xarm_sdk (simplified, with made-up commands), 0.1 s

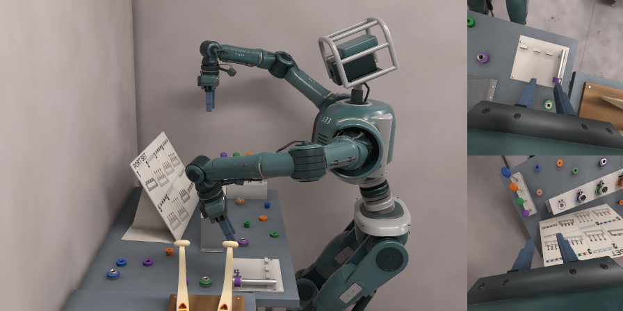R 538 -142 1140, -1 0 -100, 0 100 0, 45. L 375 404 898, -40 -8 -91, -15 99 -2, 36. Base. Camera 189 1678 1525, 14 -95 -29, -99 -15 2
right.set_servo_cartesian([538.4, -141.9, 1140.4, 179.8, -0.6, 180.0])
right.set_gripper_position(347)
left.set_servo_cartesian([374.7, 403.9, 898.4, -178.8, -24.3, -171.7])
left.set_gripper_position(275)
base.move(0.0, 0.0, 0.0)

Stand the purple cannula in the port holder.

right.set_servo_cartesian([538.4, -141.6, 1140.5, 179.9, -0.7, 180.0])
left.set_servo_cartesian([357.6, 439.9, 869.8, -179.8, -39.4, -171.8])
base.move(-0.2, 0.0, 0.0)
